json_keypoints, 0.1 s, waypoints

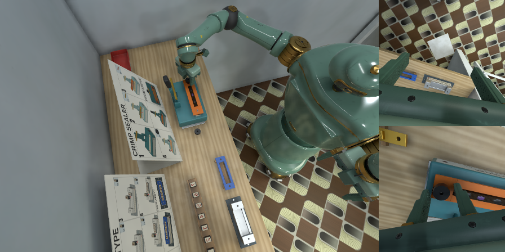R 601 -361 97, 0 -1 -100, -33 95 0, 42. L 381 239 278, 0 0 -100, 0 100 0, 110. Base. Camera 794 150 876, -13 -35 -93, -92 38 -2
{"right": {"points": [601.0, -360.1, 216.5, 610.6, -390.0, 96.6, 590.4, -331.5, 96.4]}, "left": {"points": [381.3, 239.0, 397.5, 380.9, 303.8, 277.4, 381.2, 173.8, 277.6]}, "base": [0.0, 0.0, 0.000]}

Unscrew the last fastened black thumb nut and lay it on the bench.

{"right": {"points": [600.6, -360.3, 216.4, 609.0, -390.5, 96.5, 591.0, -331.3, 96.3]}, "left": {"points": [381.2, 239.2, 397.6, 380.8, 304.0, 277.5, 381.1, 174.0, 277.7]}}
